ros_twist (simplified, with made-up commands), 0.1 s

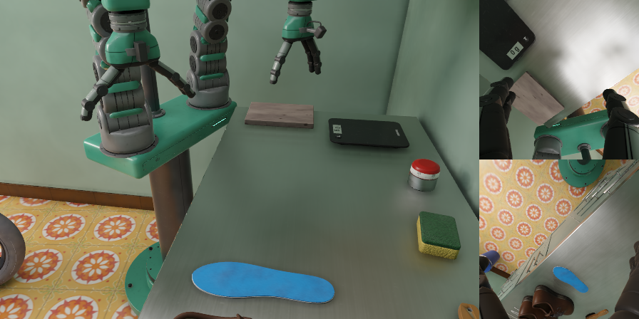R 416 -463 1148, 0 0 -100, 35 94 0, 126, tips 0 -101 126, 12 102 129, -12 102 129. L 528 -18 1120, 0 0 -100, -36 -93 0, 126, tips 0 75 145, 12 -74 147, -12 -74 147. Camera 932 -916 1421, -47 72 -50, 84 54 -1

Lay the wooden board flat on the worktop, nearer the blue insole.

right_twist: {linear: {x: 0.000, y: 0.198, z: -0.045}, angular: {x: 0.00, y: -0.01, z: 0.26}}
right_gripper: {position: 0.126}
right_thumb: {thumb_x: 0.000, thumb_y: 0.000, thumb_z: 0.000}
right_index: {index_x: 0.000, index_y: 0.000, index_z: 0.000}
right_middle: {middle_x: 0.000, middle_y: 0.000, middle_z: 0.000}
left_twist: {linear: {x: -0.071, y: 0.167, z: 0.006}, angular: {x: 0.00, y: 0.00, z: 0.00}}
left_gripper: {position: 0.126}
left_thumb: {thumb_x: 0.000, thumb_y: 0.000, thumb_z: 0.000}
left_index: {index_x: 0.000, index_y: 0.000, index_z: 0.000}
left_middle: {middle_x: 0.000, middle_y: 0.000, middle_z: 0.000}
